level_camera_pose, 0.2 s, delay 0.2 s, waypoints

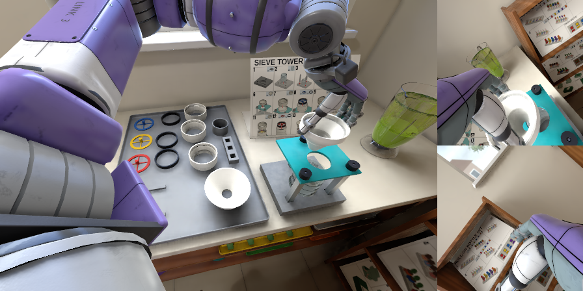R 331 405 -213, 61 0 79, 79 0 -61, 96, tips 15 -12 123, 21 106 124, 4 106 125, -13 107 122. L 244 252 299, -1 100 0, -98 -1 -21, 96, tips 15 12 123, 21 -98 125, 4 -100 125, -12 -96 122. Base. Head 50 46. Camera 499, 0 72 69, 100 0 0
R583601197561500579579500439096t500500500i500500500m500500500r500500500 L561563325499600500402499479096t500500500i500500500m500500500r500500500 B500500500 E500500

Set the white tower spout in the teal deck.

R583601197561501580580499439096 L566566319500600500402500479081t500482504i500510501m500507500r500502500 E499500
